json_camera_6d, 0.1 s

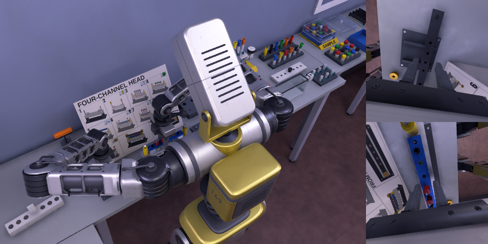R -81 74 1374, -3 65 76, 56 64 -52, 27. L -303 194 1331, -3 65 76, -56 -64 52, 38. Base. Camera 1216, 3 -65 -76
{"right": {"position": [-0.081, 0.074, 1.374], "rotation": [0.827, -0.409, 0.386, 0.561, 0.642, -0.523], "gripper": 0.027}, "left": {"position": [-0.303, 0.194, 1.331], "rotation": [-0.828, 0.410, -0.382, -0.560, -0.641, 0.525], "gripper": 0.038}, "base": [0.000, 0.000, 0.000]}

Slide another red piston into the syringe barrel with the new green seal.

{"right": {"position": [-0.080, 0.061, 1.359], "rotation": [0.827, -0.409, 0.386, 0.561, 0.642, -0.522], "gripper": 0.027}, "left": {"position": [-0.303, 0.194, 1.331], "rotation": [-0.828, 0.410, -0.382, -0.560, -0.641, 0.525], "gripper": 0.038}, "base": [0.000, 0.000, 0.000]}
